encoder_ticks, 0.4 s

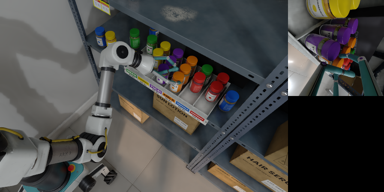R joints 28 7 -25 100 -33 -94 73, 681 -291 882, 59 -56 -59, 23 -58 78, 65, tips 0 54 154, 16 9 200, -39 22 200. Torso joints 316. Base. Camera 182 -520 1573, 40 33 -85, 63 -77 0
2361,2124,1761,3189,1667,974,2878,65,0,54,154,16,9,200,-39,22,200,316,0,0,2048

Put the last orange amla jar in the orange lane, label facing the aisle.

2361,2124,1761,3190,1668,974,2877,78,0,54,154,21,12,199,-52,29,200,316,0,0,2048
